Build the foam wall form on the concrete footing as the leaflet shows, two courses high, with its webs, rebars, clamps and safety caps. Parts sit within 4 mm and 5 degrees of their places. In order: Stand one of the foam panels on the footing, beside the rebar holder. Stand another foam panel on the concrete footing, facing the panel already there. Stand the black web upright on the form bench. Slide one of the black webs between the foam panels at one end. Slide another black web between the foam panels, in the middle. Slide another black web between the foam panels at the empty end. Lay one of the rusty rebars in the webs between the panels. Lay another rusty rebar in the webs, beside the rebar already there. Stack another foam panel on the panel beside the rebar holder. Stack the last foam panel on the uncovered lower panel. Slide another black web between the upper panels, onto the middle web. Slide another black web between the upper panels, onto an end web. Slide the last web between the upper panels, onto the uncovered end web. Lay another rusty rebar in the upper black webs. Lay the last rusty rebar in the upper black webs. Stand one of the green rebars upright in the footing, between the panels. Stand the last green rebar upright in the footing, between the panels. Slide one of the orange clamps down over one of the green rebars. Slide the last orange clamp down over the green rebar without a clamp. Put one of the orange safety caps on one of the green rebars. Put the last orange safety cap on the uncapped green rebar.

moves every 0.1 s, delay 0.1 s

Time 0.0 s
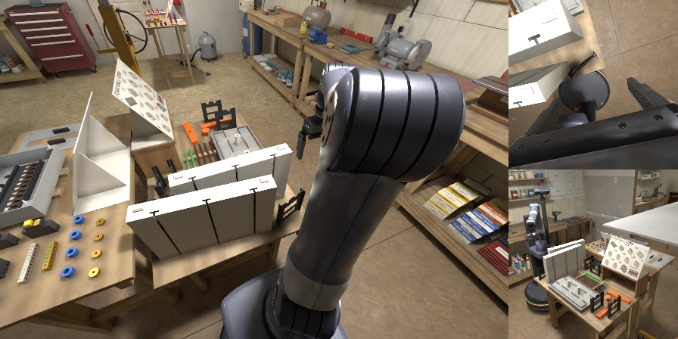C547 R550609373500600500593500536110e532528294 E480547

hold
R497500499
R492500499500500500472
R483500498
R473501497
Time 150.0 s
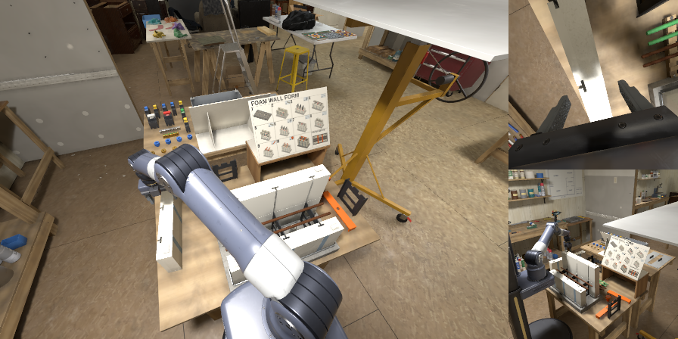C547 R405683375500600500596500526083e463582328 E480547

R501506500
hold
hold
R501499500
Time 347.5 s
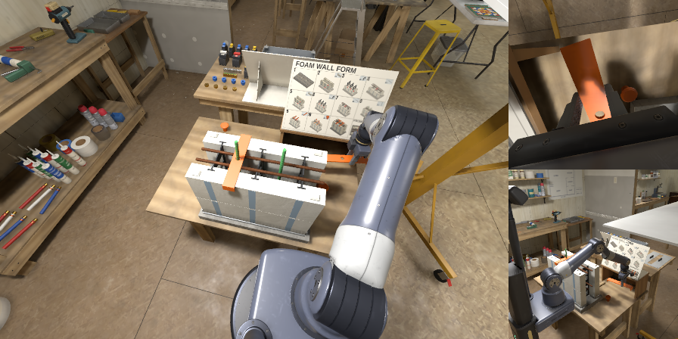C556 R612682394500600500499500400039e581573329 E513556

R499444499500486500500
R498445498500486500500
R496445497500486500500
R492446496499485501500
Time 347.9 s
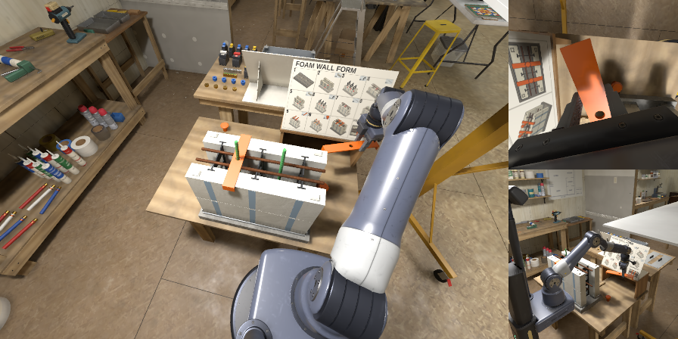C556 R611657393501600501520501402039e578561322 E513556

R487446494499484501500
R480450492500484500500
R474452489500483500500
R469456486500483500500
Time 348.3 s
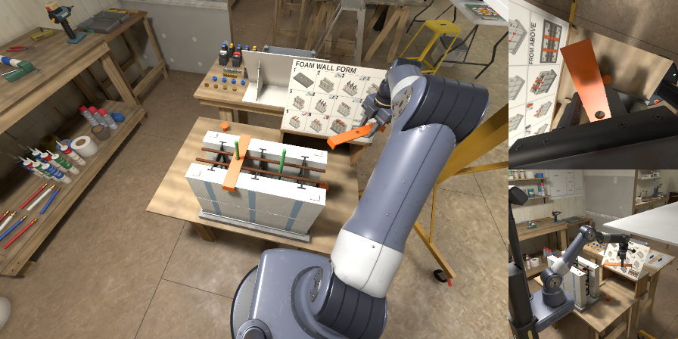C556 R604634391500600501544501410039e571549314 E513556

R464462485500483500500
R460468484499483500500
R457472482499483500500
R453476480500484501500
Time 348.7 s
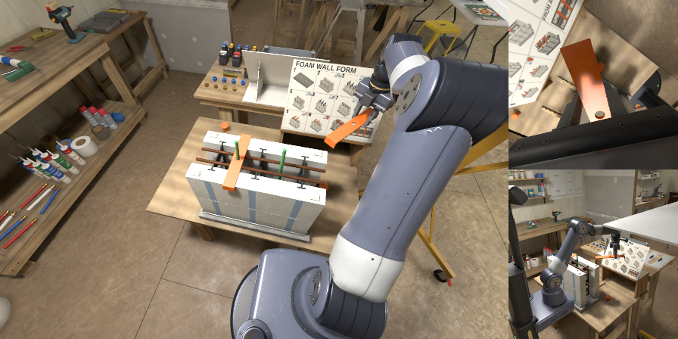C556 R590620385501600501563500423039e564541307 E513556

R452480480500484501500
R451484480499484500500
R450486480499484500500
R450488480500484501500
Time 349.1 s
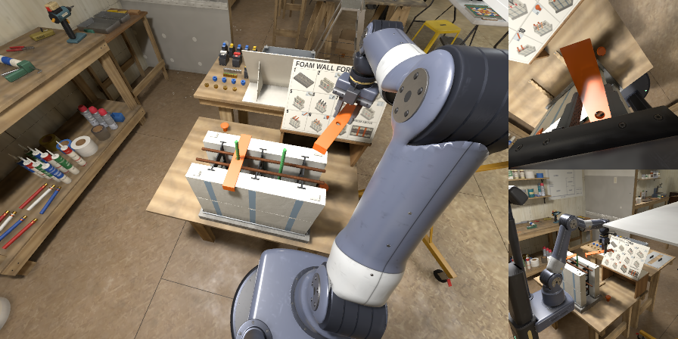C556 R567611376501600500582499443039e552531293 E513556

R450489479500485501500
R450491480500486501500
R450492480500487501500
R453495481499489501500
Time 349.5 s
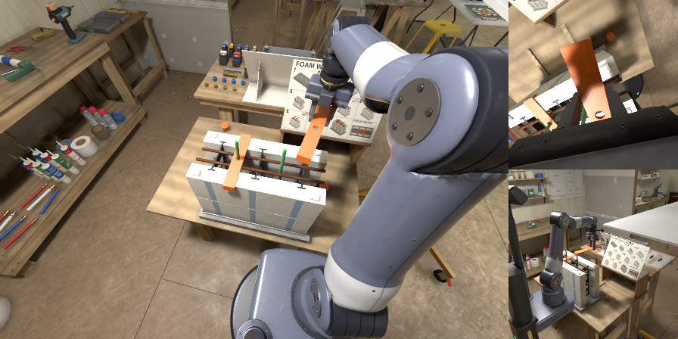C556 R544606367500600501593500463039e545527283 E513556

R458499482499490500500
R468504487500493500500
R478509491500495501500
R490515495500497501500
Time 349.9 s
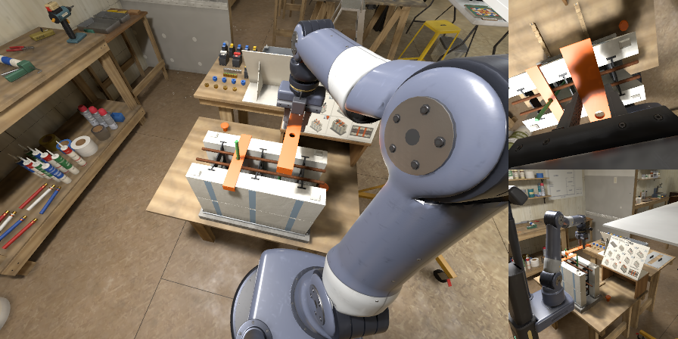C556 R528607360500600500597500476039e542526279 E513556

R498519498
R500518500
R501514500
R501507499
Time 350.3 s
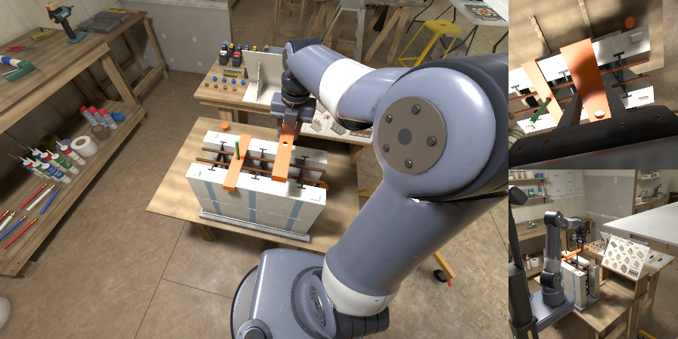C556 R526614360500600500597500478039e542527281 E513556

hold
hold
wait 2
R501500500
R502500500
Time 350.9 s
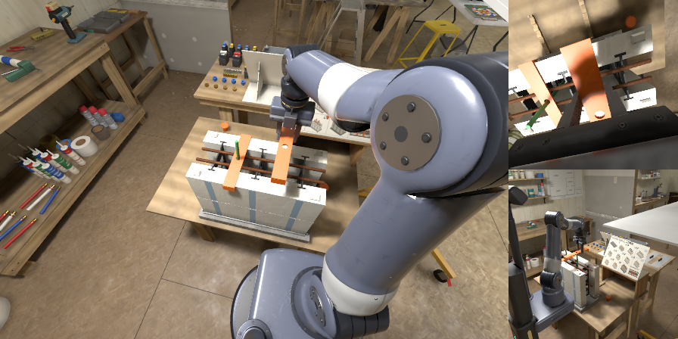C556 R526616360500600500597500478039e542527281 E513556

hold
R501499499
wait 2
R501500499
R501501499
R501503499
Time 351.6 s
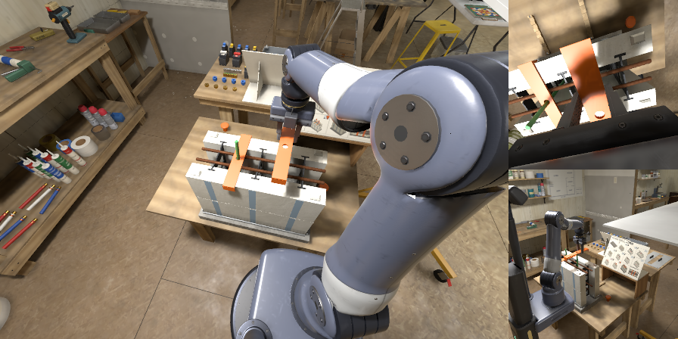C556 R526616360500600500597500478039e542527282 E513556

R500504499500499500500
R500505499
R501505499
R501505499
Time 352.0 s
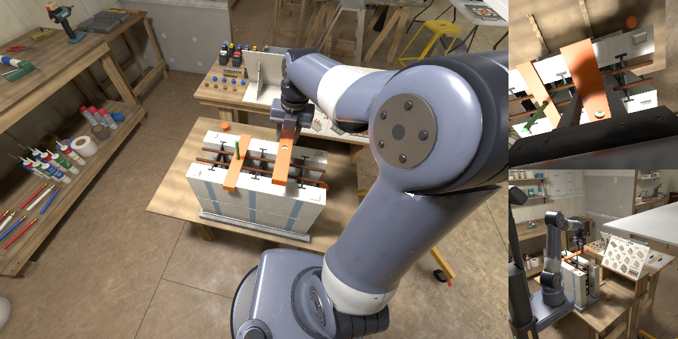C556 R526618360500600500598500478039e541527282 E513556

R501505499
R501505499
R501505499
R500504499
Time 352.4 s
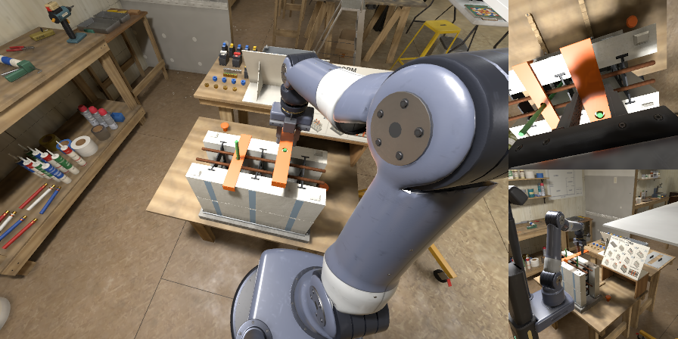C556 R526621359500600500598500478039e541528283 E513556

R500503500
hold
R501500499
hold
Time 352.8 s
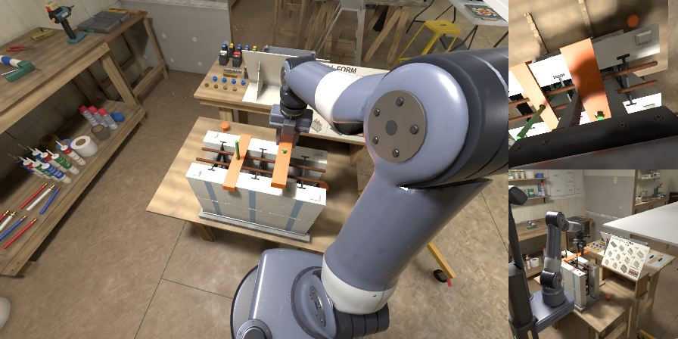C556 R526622360500600500598500478039e541528284 E513556

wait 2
R501502499
R501505499
R501509499
R500513500
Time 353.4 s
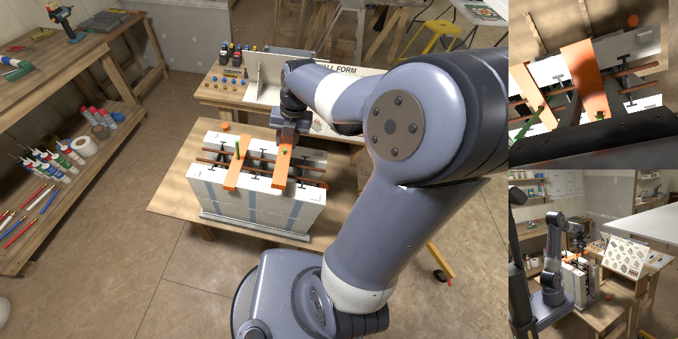C556 R526625359500600500598500478039e541528285 E513556

R500518500
R501523500
R501525500
R501523500
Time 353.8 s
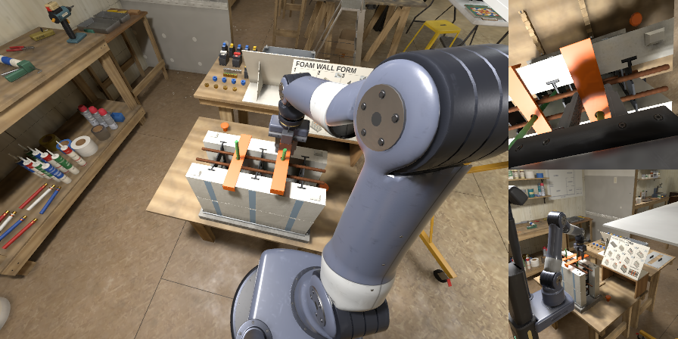C556 R526634360500600500598500478039e540530289 E513556

R501520499
R501515499
R500510499
R500506499
